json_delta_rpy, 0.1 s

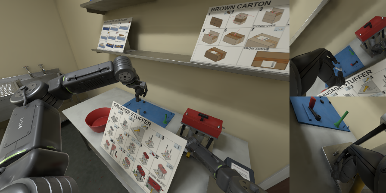R 638 38 18, 1 0 -100, 92 38 1, 5, tips 15 26 91, 16 49 92, 5 37 55, -8 34 50, -18 34 44. L 493 272 435, 0 0 -100, -100 0 0, 15, tips 14 -20 90, 14 -59 91, 6 -37 63, -8 -34 56, -18 -33 50. Base. Head 30 31. Camera 132 47 713, 74 42 -52, 50 -87 0

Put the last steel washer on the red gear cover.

{"right": {"position": {"x": -0.2, "y": -0.3, "z": 4.4}, "grip": 0.00, "middle": {"middle_x": 0.0, "middle_y": 0.0, "middle_z": -1.1}, "ring": {"ring_x": 0.1, "ring_y": 0.5, "ring_z": -1.1}}}
